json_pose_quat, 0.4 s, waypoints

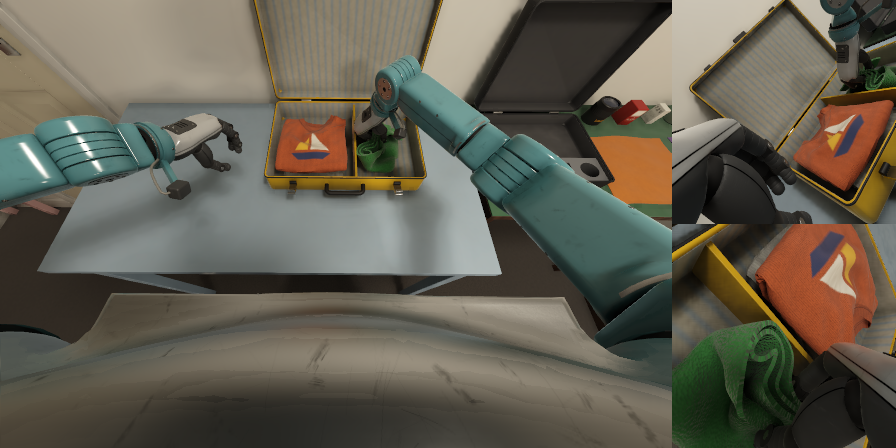R 628 -116 50, 25 -47 -85, 24 88 -42, 6, tips 18 29 126, 23 50 126, 4 50 125. L 451 228 178, 24 -10 -97, -89 38 -26, 28, tips 15 -25 124, 21 -68 125, 4 -69 125. Base. Head 1 66. Camera 130 1 554, 41 0 -91, 1 -100 0
{"right": {"position": [0.628, -0.116, 0.050], "rotation": [0.152, 0.091, 0.956, -0.232], "gripper": 0.006, "thumb": [0.018, 0.029, 0.126], "index": [0.023, 0.050, 0.126], "middle": [0.004, 0.050, 0.125]}, "left": {"position": [0.451, 0.228, 0.178], "rotation": [0.073, -0.547, 0.827, -0.108], "gripper": 0.028, "thumb": [0.015, -0.025, 0.124], "index": [0.021, -0.068, 0.125], "middle": [0.004, -0.069, 0.125]}, "base": [0.000, 0.000, 0.000], "head": [0.009, 1.153]}

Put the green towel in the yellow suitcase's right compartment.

{"right": {"position": [0.628, -0.127, 0.041], "rotation": [0.149, 0.095, 0.962, -0.206], "gripper": 0.000, "thumb": [0.017, 0.053, 0.119], "index": [0.020, 0.036, 0.120], "middle": [0.005, 0.046, 0.123]}, "left": {"position": [0.451, 0.228, 0.177]}}
